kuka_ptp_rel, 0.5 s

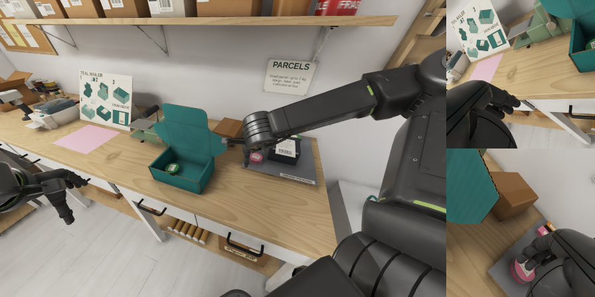R joints 146 54 -146 134 -111 72 -72, 445 -266 983, 0 1 -100, 85 -53 0, 60, tips 12 3 105, 18 76 106, 3 76 105, -11 77 102, -23 77 91. L joints 138 61 -123 135 76 -70 76, 436 198 1036, 0 0 -100, -100 0 0, 81, tips 13 10 103, 18 -89 104, 3 -90 105, -11 -90 102, -24 -88 86. Torso joints 666. Base. Head -24 40. Camera 130 -35 1346, 70 -31 -65, -41 -91 0

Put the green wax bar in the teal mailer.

R: PTP_REL {A1 -9.42, A2 18.48, A3 11.89, A4 -15.87, A5 -3.79, A6 -0.03, A7 -29.30}
R: GRIP(60.4)
